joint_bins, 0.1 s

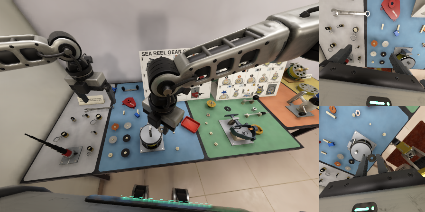R joints 105 12 -105 117 -82 73 -43, 296 10 971, 0 0 -100, -56 -83 0, 26. L joints 102 63 -105 113 -87 84 -131, 402 276 982, 0 0 -100, 0 -100 0, 110. Torso joints 437. Base. Head 4 50. Camera 117 5 1306, 64 5 -77, 7 -100 0

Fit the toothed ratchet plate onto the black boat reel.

126 119 129 118 129 128 137 0 128 128 128 128 128 128 128 255 128 128 128 128 128 128
